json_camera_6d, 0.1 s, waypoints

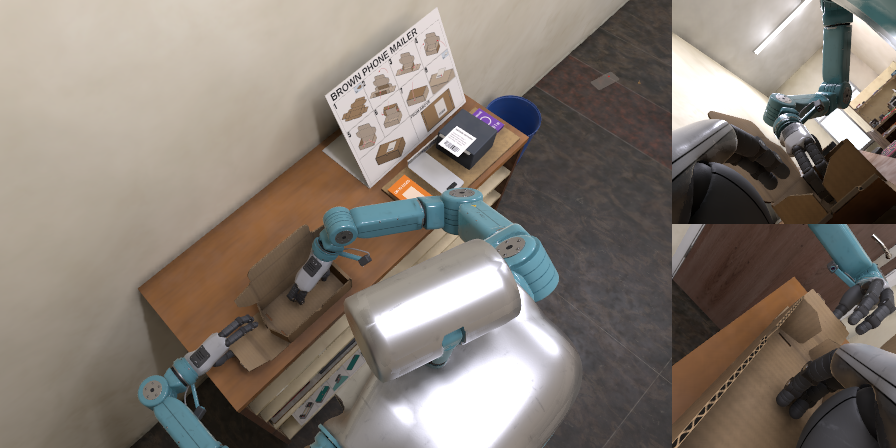R -60 161 1287, -2 42 91, -73 62 -29, 65, tips 14 6 124, 21 86 125, 4 86 126. L -213 264 1209, 60 -17 78, -42 76 49, 74, tips 15 -3 125, 21 -91 126, 4 -92 126. Base. Camera 1223, -6 -47 -88
{"right": {"position": [-0.060, 0.161, 1.287], "rotation": [0.683, 0.668, -0.294, -0.730, 0.617, -0.295], "gripper": 0.065, "thumb": [0.014, 0.006, 0.124], "index": [0.021, 0.086, 0.125], "middle": [0.004, 0.086, 0.126]}, "left": {"position": [-0.213, 0.264, 1.209], "rotation": [0.680, 0.626, -0.383, -0.425, 0.761, 0.490], "gripper": 0.074, "thumb": [0.015, -0.003, 0.125], "index": [0.021, -0.091, 0.126], "middle": [0.004, -0.092, 0.126]}, "base": [0.000, 0.000, 0.000]}

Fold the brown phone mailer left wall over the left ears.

{"right": {"position": [-0.057, 0.167, 1.300], "rotation": [0.681, 0.669, -0.297, -0.732, 0.609, -0.305], "gripper": 0.050, "thumb": [0.017, 0.011, 0.125], "index": [0.020, 0.087, 0.125], "middle": [0.004, 0.086, 0.126]}, "left": {"position": [-0.207, 0.252, 1.203], "rotation": [0.688, 0.616, -0.383, -0.417, 0.768, 0.485], "gripper": 0.081, "thumb": [0.015, 0.003, 0.125], "index": [0.021, -0.094, 0.126], "middle": [0.004, -0.094, 0.126]}, "base": [0.000, 0.000, 0.000]}
